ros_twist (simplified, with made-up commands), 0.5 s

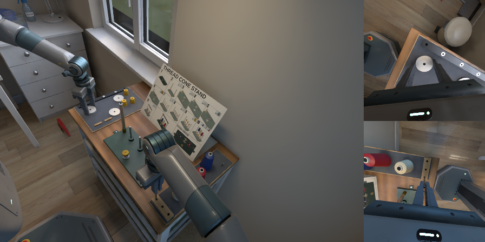R 465 -182 123, 1 0 -100, -100 -5 -1, 7. L 470 427 22, 0 0 -100, 77 64 0, 56. Base. Camera 269 -418 798, 52 46 -72, 75 -64 13

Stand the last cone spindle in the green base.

right_twist: {linear: {x: 0.053, y: 0.220, z: 0.014}, angular: {x: 0.00, y: 0.00, z: 0.00}}
right_gripper: {position: 0.000}
left_twist: {linear: {x: 0.000, y: 0.000, z: 0.000}, angular: {x: 0.00, y: 0.00, z: 0.00}}
left_gripper: {position: 0.046}
cmd_vel: {linear: {x: 0.000, y: 0.000}, angular: {z: 0.000}}
